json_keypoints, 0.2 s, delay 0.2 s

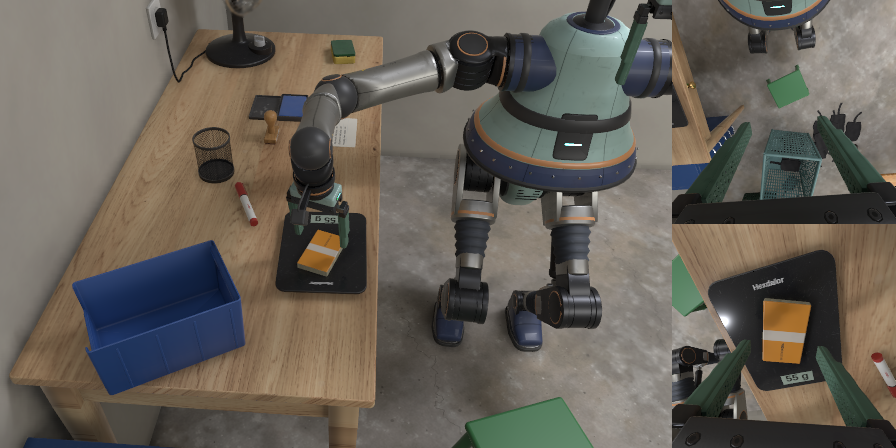R 404 -509 77, -18 5 -98, -31 -95 1, 80. L 348 -2 397, 0 0 -100, 0 100 0, 80. Camera 1197 -436 843, -73 -4 -68, -7 100 1
{"right": {"points": [425.5, -515.2, 194.9, 420.0, -461.6, 76.7, 388.9, -556.6, 77.3]}, "left": {"points": [347.4, -2.1, 517.1, 347.4, 47.8, 397.0, 347.6, -52.2, 397.1]}}

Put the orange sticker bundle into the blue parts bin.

{"right": {"points": [461.7, -527.1, 165.2, 448.3, -470.7, 48.8, 417.1, -565.7, 49.4]}, "left": {"points": [347.7, -2.2, 517.0, 347.7, 47.7, 396.9, 347.8, -52.3, 397.0]}}
